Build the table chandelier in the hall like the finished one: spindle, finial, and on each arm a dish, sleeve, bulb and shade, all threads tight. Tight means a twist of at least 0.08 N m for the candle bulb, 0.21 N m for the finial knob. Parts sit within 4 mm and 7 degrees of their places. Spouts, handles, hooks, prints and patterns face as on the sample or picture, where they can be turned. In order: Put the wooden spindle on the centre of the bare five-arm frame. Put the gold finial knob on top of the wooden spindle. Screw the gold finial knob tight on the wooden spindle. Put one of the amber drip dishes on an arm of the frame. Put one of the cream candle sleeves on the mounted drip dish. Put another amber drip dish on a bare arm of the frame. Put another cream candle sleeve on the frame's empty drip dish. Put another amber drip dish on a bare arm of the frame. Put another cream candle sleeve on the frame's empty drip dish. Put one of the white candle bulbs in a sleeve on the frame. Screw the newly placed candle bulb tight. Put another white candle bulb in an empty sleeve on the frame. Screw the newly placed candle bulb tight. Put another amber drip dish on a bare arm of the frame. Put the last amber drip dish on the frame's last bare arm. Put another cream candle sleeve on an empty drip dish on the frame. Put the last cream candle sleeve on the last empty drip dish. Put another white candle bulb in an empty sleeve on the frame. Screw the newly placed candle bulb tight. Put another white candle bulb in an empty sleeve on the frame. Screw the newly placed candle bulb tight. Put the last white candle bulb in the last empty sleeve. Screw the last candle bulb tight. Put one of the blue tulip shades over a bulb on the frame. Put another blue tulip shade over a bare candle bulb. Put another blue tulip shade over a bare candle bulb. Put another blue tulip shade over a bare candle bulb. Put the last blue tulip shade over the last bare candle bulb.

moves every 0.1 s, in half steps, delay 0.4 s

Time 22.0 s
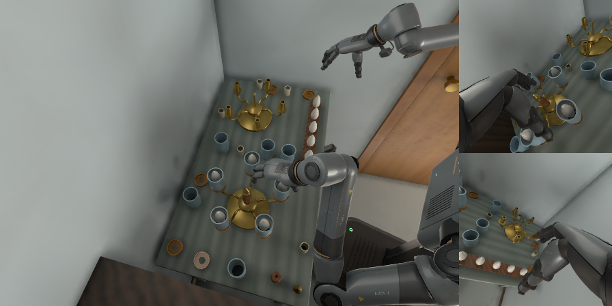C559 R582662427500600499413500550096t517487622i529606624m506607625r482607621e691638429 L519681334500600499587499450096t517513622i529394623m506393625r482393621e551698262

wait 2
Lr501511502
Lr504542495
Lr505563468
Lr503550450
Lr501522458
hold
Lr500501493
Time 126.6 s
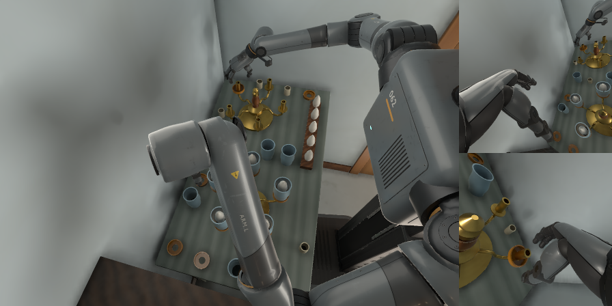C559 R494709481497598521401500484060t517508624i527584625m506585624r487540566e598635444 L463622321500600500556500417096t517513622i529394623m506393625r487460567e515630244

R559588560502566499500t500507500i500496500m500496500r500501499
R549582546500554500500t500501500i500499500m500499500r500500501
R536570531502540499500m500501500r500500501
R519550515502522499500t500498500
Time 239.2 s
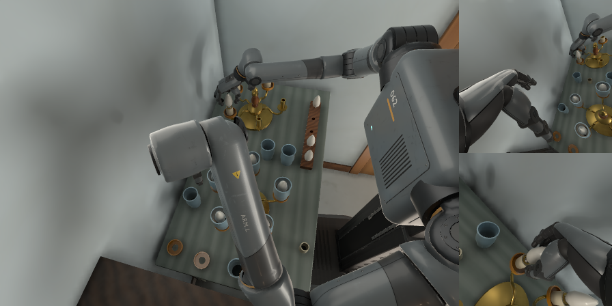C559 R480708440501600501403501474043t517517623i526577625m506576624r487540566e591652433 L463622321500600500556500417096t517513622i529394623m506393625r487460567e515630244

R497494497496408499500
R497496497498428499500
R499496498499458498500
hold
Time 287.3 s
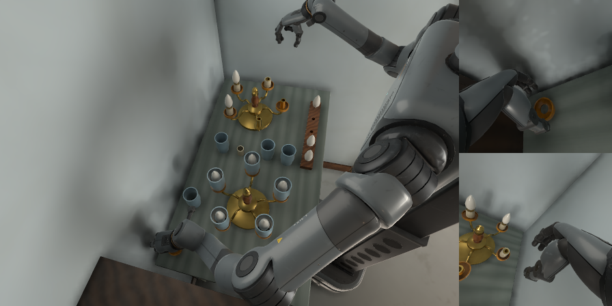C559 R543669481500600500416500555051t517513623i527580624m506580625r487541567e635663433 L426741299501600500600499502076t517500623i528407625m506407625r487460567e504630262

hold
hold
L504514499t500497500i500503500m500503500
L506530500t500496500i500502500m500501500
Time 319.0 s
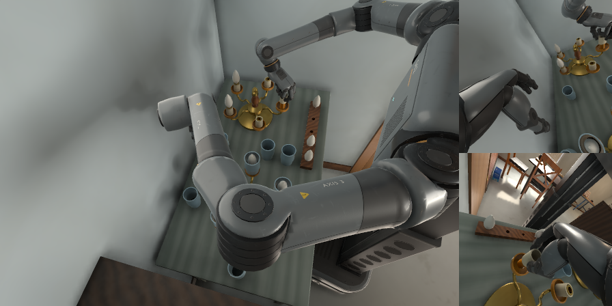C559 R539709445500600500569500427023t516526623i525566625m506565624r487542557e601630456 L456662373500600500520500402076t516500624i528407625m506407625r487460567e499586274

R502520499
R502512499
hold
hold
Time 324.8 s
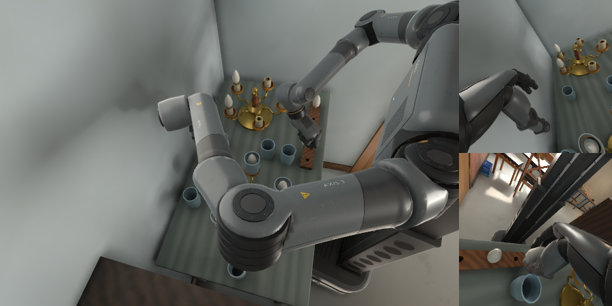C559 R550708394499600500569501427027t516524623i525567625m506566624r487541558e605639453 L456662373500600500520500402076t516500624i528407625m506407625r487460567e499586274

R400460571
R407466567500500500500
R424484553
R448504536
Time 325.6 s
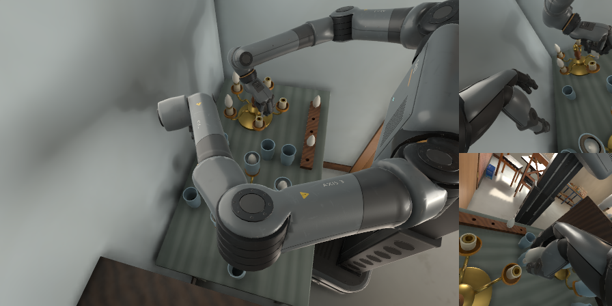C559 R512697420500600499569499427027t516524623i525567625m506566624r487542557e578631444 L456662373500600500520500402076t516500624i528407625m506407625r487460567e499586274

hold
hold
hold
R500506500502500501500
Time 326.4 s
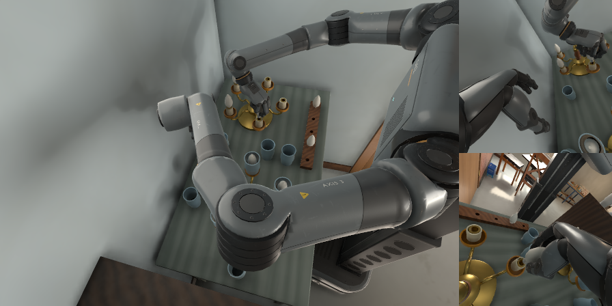C559 R511701421500600501569501427027t516524623i525567625m506566624r487542557e576632443 L456662373500600500520500402076t516500624i528407625m506407625r487460567e499586274

R500518500
R499514498
R500510500e496496501
Re499494502
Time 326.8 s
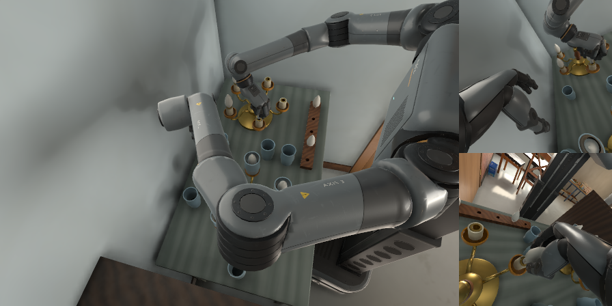C559 R511705421499600502569502427027t516524623i525567625m506566624r487542557e576633442 L456662373500600500520500402076t516500624i528407625m506407625r487460567e499586274

hold
hold
hold
R500504500500526500500
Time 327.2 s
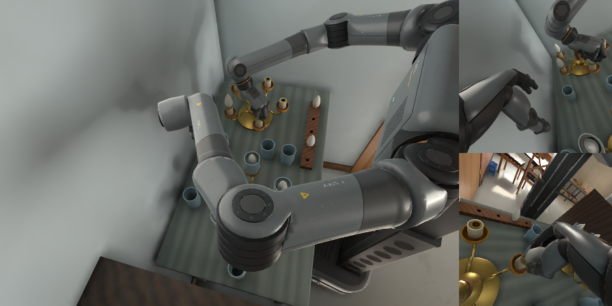C559 R511706421499600502569502427027t517524623i525567625m506566624r487542557e576633441 L456661373500600500520500402076t516500624i528407625m506407625r487460567e499586274

R500504500500554500500
R502504499501576502500
R502504499501592502500
R502504501498600501500e586512539
R502504501498602501500
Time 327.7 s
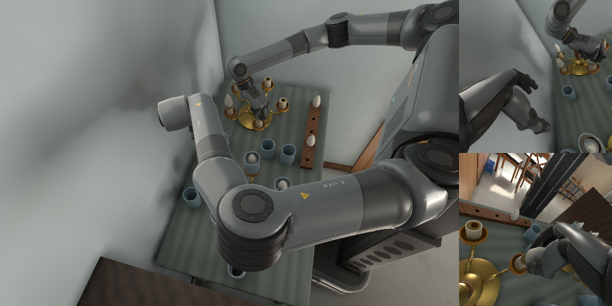C559 R511706421500600503558502419026t517524623i525567625m506566624r487542557e579634443 L456662373500600500520500402076t516500624i528407625m506407625r487460567e499586274

R502504499501602502500
R502504499501602502500
R504504499499600502500
R504504499498598501500
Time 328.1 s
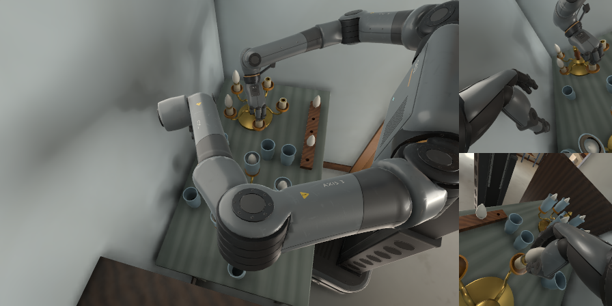C559 R511706421502600502484503401026t516524623i525567625m506566624r487542557e596637451 L456662373500600500520500402076t516500624i528407625m506407625r487460567e499586274

R503504497498596501500
R503504495499596502500
R503504495501598502500e541580442
R503504495501600502500
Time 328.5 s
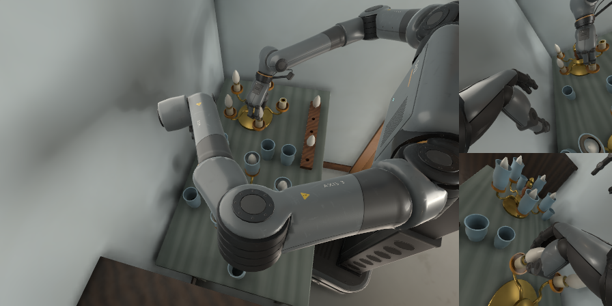C559 R511706421503600501421503439026t516524623i525567625m506566624r487542557e613639454 L456662373500600500520500402076t516500624i528407625m506407625r487460567e499586274

R501504496501600502500t504514497m500495499r500501499
R501504496501602502500
R501504496500602500500
R498504494500600500500e450548421
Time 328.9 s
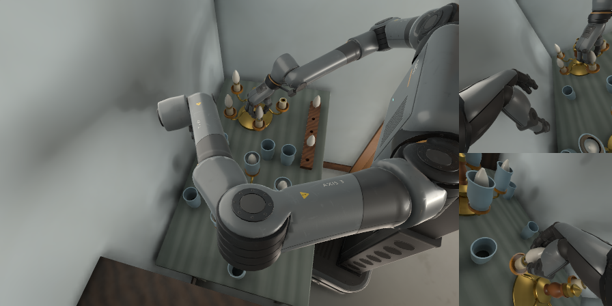C559 R511706421502600499400502507026t515524623i525567625m506566624r487542557e622653444 L456661374500600500520500402076t516500624i528407625m506407625r487460567e499586274

R498504494500588500500
R498504494500570500500
R498504494502542499500
R498502494502516499500
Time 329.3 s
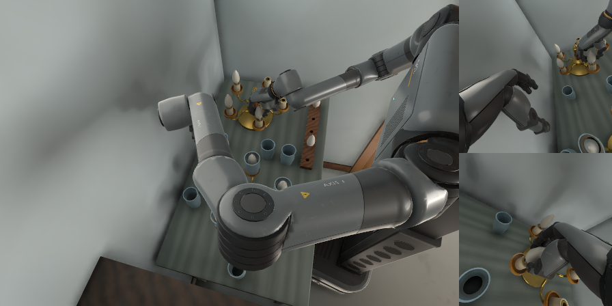C559 R511706421500600497433502574026t516524623i525567625m506566624r486543556e616667426 L456661373500600500520500402076t516500624i528407625m506407625r487460567e499586274

hold
hold
R499502498502498499500t503508499i500495499m500496499
R502502499504494499500t500501500i500499500m500499500
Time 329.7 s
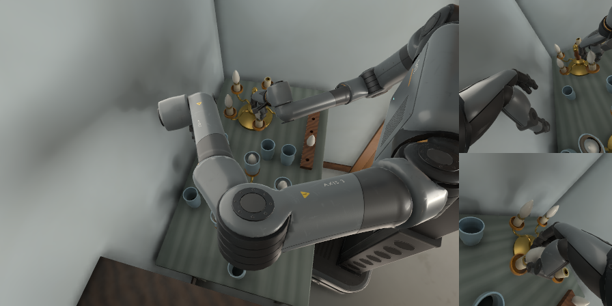C559 R511706421500600498461502592026t516524623i525567625m506567624r486543556e609670418 L456662373500600500520500402076t516500624i528407625m506407625r487460567e499586274

R502502499502490499500t500499500i500501500m500501500
R500502500500484500500t499499500i500501500m500502500
R500502500500464500500t500498500i500502500m500502500
R501500502500442500500t500497500i500502500m500503500e540478551
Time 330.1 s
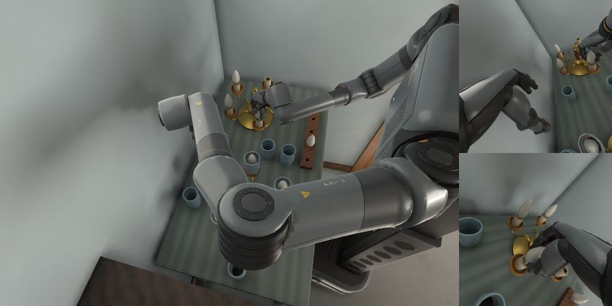C559 R511706422500600499460500592027t517524623i525568625m506567625r486543556e609670419 L456661373500600500520500402076t516500624i528407625m506407625r487460567e499586274

R502498501500420500500t500493500i501508500m500508500r500499503
R502498501500402500500t500495500i501506500r500498506
R501500502498394499500t500498500r500498507e538434589 L501500502
R498498501498392499500r500499506
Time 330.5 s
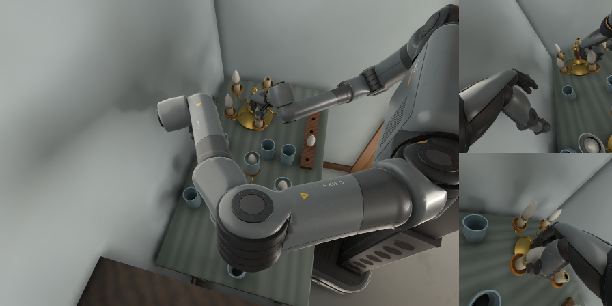C559 R511707421500600500441500581031t516522623i526570625m506569625r486543556e615667425 L456662373500600500520500402076t516500624i528407625m506407625r487460567e499586274

R498498501498394501500r500499504
R498498501498398501500r500500503
R498498501498402501500r500500502 L499500498
R499496502498408499500
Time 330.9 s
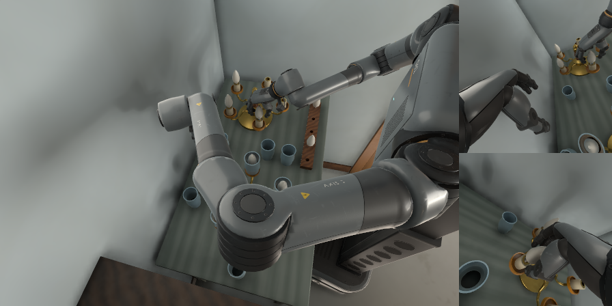C559 R512707421501600500402501521043t516517623i526577625m506577625r487541563e622654443 L456661373500600500520500402076t516500624i528407625m506407625r487460567e499586274

R499496502499410498500
R498496499499406498500
R497496497498400499500
R497496497498394499500
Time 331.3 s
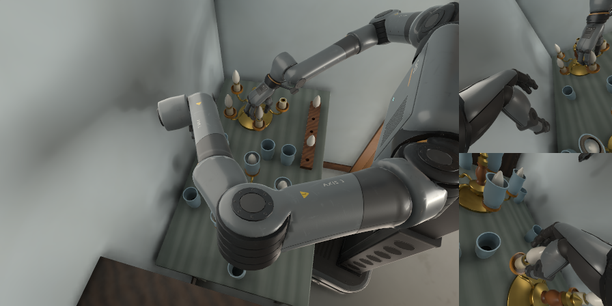C559 R512707421500600501415501447043t516517623i526577625m506577625r487540566e614635456 L456661373500600500520500402076t516500624i528407625m506407625r487460567e499586274

R497496497498394499500
R499498496499392498500
R501498496501390498500
R501498496501390498500
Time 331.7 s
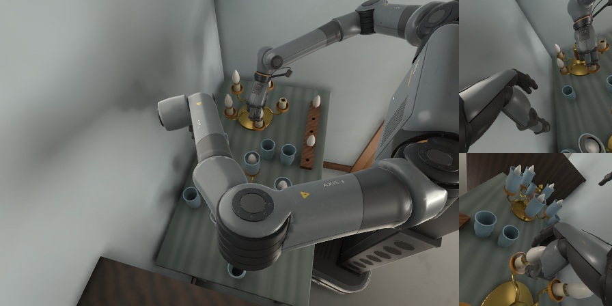C559 R511707421499600501481501402043t516517623i526577625m506577625r487540567e597633453 L456661373500600500520500402076t516500624i528407625m506407625r487460567e499586274

R499496498501390498500
R499496498501392498500e437482454
R502498499501400498500
R502498499504416499500e469480480
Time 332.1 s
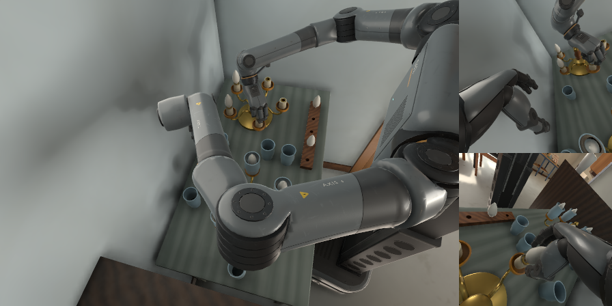C559 R511707421499600500550500414043t516517623i526577625m506577625r487540567e578633443 L456662373500600500520500402076t516500624i528407625m506407625r487460567e499586274

R499498498502438499500e476474490
R500498500501470498500
hold
R500500500500500500500
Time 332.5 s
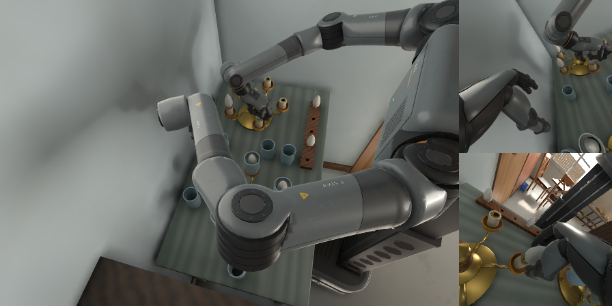C559 R511707420499600499596500473043t516517623i526577625m506577625r487540567e568629436 L456662373500600500520500402076t516500624i528407625m506407625r487460567e499586274

hold
Rt501504500i499493499m500495499
R502498499500504500500t501510500i499488499m500489499
R502498499500508500500t500512500i499488500m500488500
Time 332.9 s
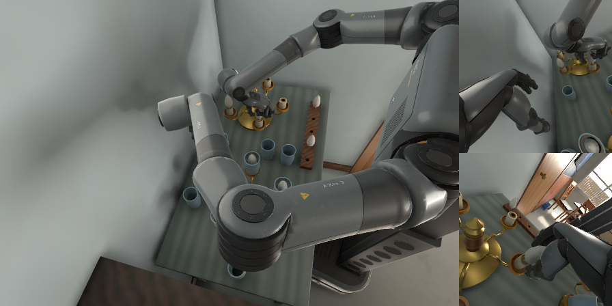C559 R511707420500600500600500493043t516517623i526577625m506577625r487540567e566627435 L456662373500600500520500402076t516500624i528407625m506407625r487460567e499586274

R500500500500508500500t500506500i500499500m500497500
R500502500500516500500t501502499i500499499m500503500r500500499
R500502500500536500500t502508498i500495498m500500499r500500497
R500500500500560500500t502512497i499493498m500497498
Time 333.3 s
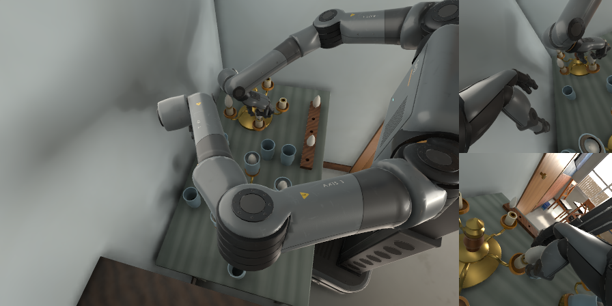C559 R511707420500600500600500491030t517523624i526569625m506569624r487540567e566627436 L456661373500600500520500402076t516500624i528407625m506407625r487460567e499586274

R500500500501582502500r500500497e528504525
R502500501499596502500t501513497i499490498m500495499r500500497
R502500501498600501500r500500497
R502500499498602501500r500500497e567506551
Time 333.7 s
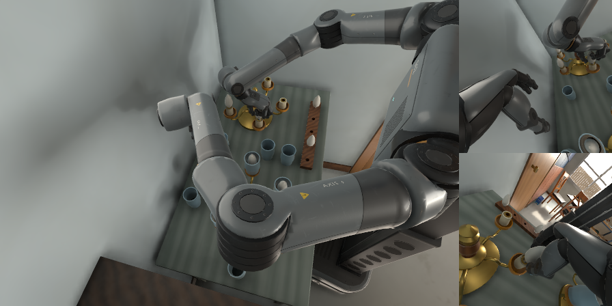C559 R511707420500600500596500470028t517524623i526569625m506568624r487541565e568628437 L456662373500600500520500402076t516500624i528407625m506407625r487460567e499586274

R502500499500602500500t503514497m500497499r500500497
R502500499501602502500
R502500501499602502500r500501498
R502500501499600502500e588490537
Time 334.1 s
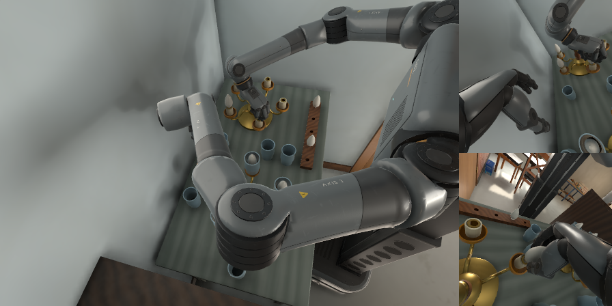C559 R511707421500600500543500410026t516524623i525568625m506566623r487541561e579629446 L456662373500600500520500402076t516500624i528407625m506407625r487460567e499586274

R502500501501596502500
R502502501501592502500r500501499
R502502499501586502500e565510508
R504502499501582502500e563536494
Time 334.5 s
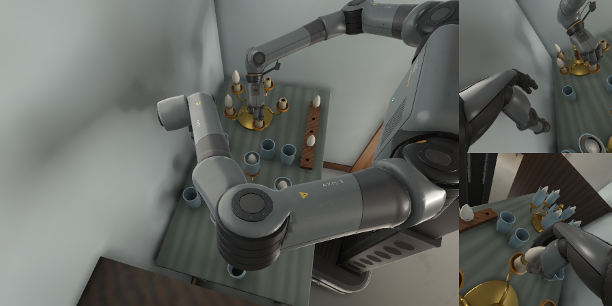C559 R511707421500600500468500405026t516524623i525568625m506566623r487541558e598629456 L456661373500600500520500402076t516500624i528407625m506407625r487460567e499586274

R503500497501582502500
R501500496501584502500
R501500496501590502500
R501500498503596503500
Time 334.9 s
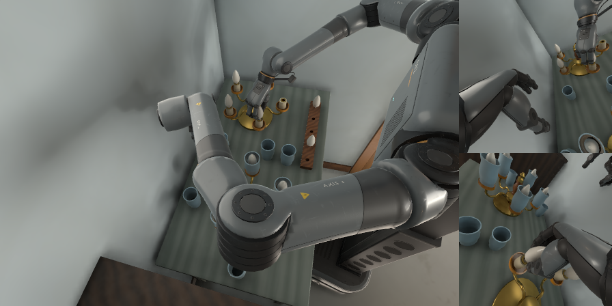C559 R511707422501600500416501446026t516525623i525568625m506566623r486542557e612631458 L456662373500600500520500402076t516500624i528407625m506407625r487460567e499586274

R501500498502602501500
R499500498502602501500
R499500498504602501500
R499500498504604501500
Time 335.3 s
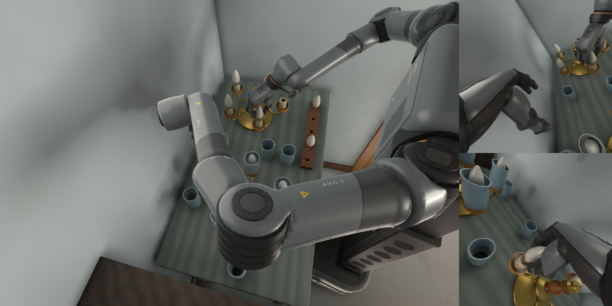C559 R511707422501600499400501502026t516525623i525568625m506566623r486542557e621648449 L456661374500600500520500402076t516500624i528407625m506407625r487460567e499586274

R498500499502598499500e436544423
R498500499502580499500t504514497
R498500499504556499500
R498500499502528499500
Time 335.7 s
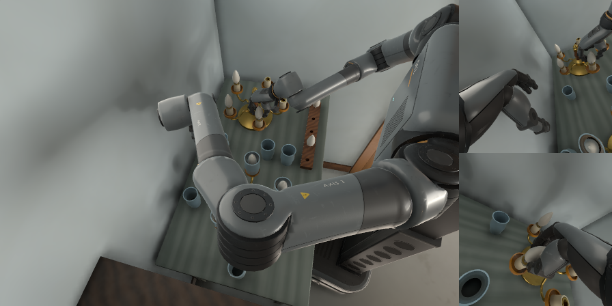C559 R512707422499600499437500578026t516525623i525568625m506566623r486542557e614664431 L456661373500600500520500402076t516500624i528407625m506407625r487460567e499586274

hold
hold
R498500499502496499500t502508499i499494499m500498500
R498500499501494498500t500501500i500499500m500499500
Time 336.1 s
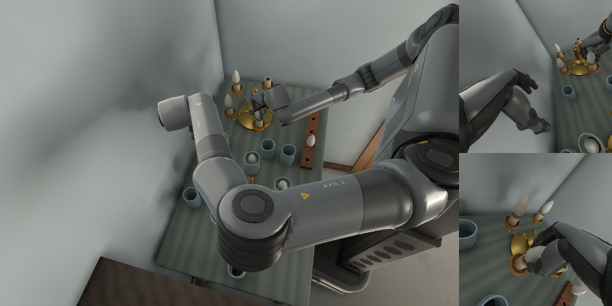C559 R512707422499600500475500597026t516525623i525568625m506566623r486542557e605668421 L456661373500600500520500402076t516500624i528407625m506407625r487460567e499586274

R498500499501490498500t500499500i500501500m500501500
R498500499502482499500t500499500i500501500m500502500
R498500501500464500500t500499500i500502500m500503500
R500500500500446500500t500498500i500503500m500503500
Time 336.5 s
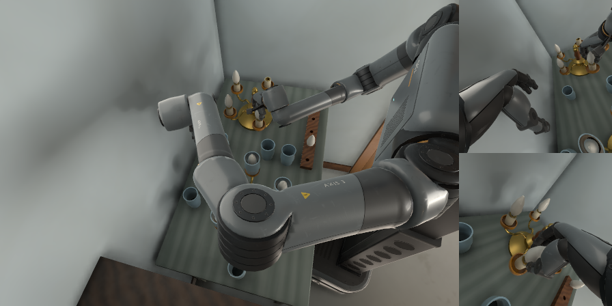C559 R512707422500600500475500597027t517524624i525569625m506566624r486542557e605668421 L456661373500600500520500402076t516500624i528407625m506407625r487460567e499586274

R502500499500424500500t500494500i501507500m500507500r500499503e550468565
R501498502500406500500r500499505
R501498502499400498500m500505501r500499505
R500500500499398498500t500499500r500499505e534430575
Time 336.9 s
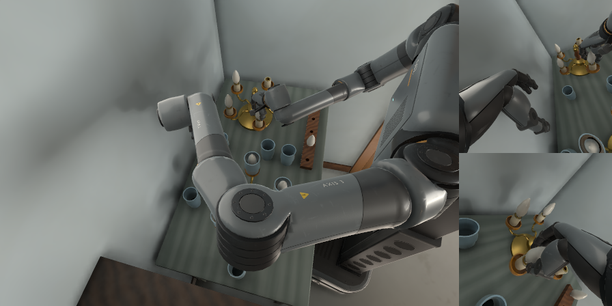C559 R511707422500600500456500590031t516522624i526571625m506569624r486542557e611666427 L456662373500600500520500402076t516500624i528407625m506407625r487460567e499586274

R500500500498398501500r500499505
R498498501498400501500
R498498501500406500500
R499498502500412500500
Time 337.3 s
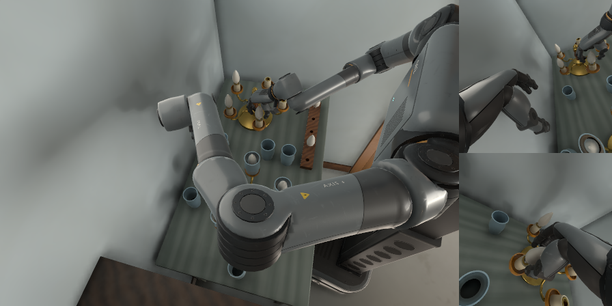C559 R511707421501600501405500531043t516517624i526577625m506576625r487541563e620654443 L456661373500600500520500402076t516500624i528407625m506407625r487460567e499586274

R499498502498416499500
R499498502498418499500
R498498501499416498500
R499498496499410498500i500499500
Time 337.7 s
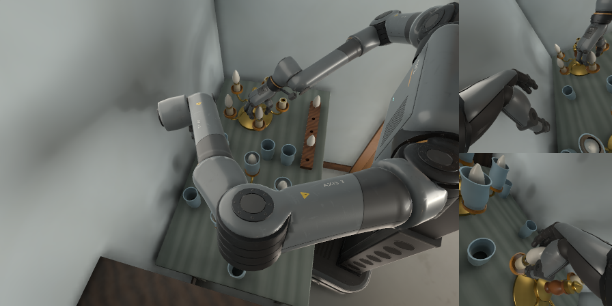C559 R511707421500600501405500468044t516517624i526577625m506576625r487540566e616635456 L456662373500600500520500402076t516500624i528407625m506407625r487460567e499586274

R497496497498404499500
R499496496498400499500
R499496496499398498500
R499498496501396498500
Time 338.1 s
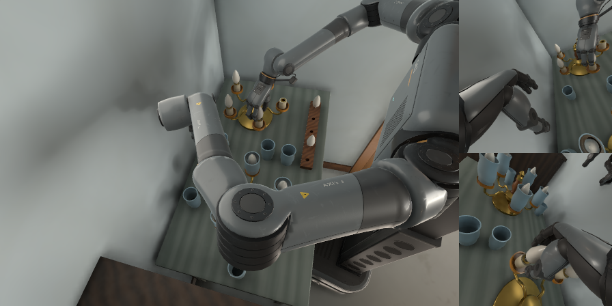C559 R511708421500600501442501419044t516517624i526577625m506576625r487540566e603627458 L456662373500600500520500402076t516500624i528407625m506407625r487460567e499586274

R499498496501396498500
R501498496501396498500e416490447
R501498498501398498500
R500498500501398498500
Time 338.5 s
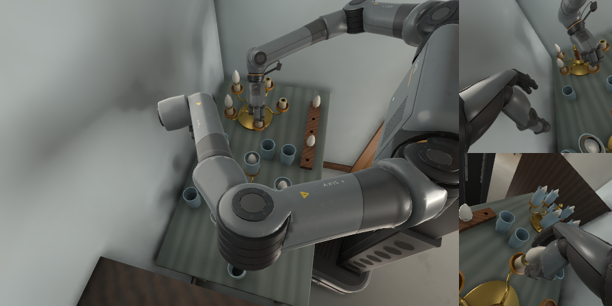C559 R511707421499600500523500403043t516517624i526576625m506576625r487540566e585630450 L456662374500600500520500402076t516500624i528407625m506407625r487460567e499586274

R501498498501398498500
R501498498502414499500e470488475
R500498500502434499500
R501498502502462499500
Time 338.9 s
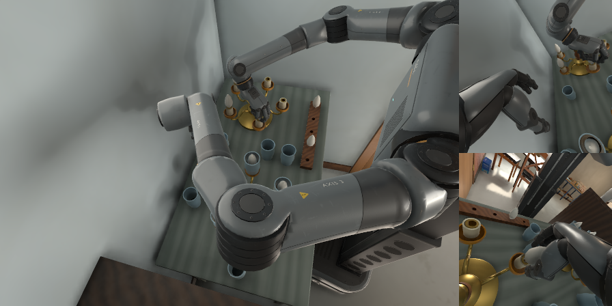C559 R511708421499600499584500446043t516517624i526576625m506576625r487540566e570629439 L456662373500600500520500402076t516500624i528407625m506407625r487460567e499586274

hold
hold
hold
R499500498502504499500t501503500i500496500m500497500
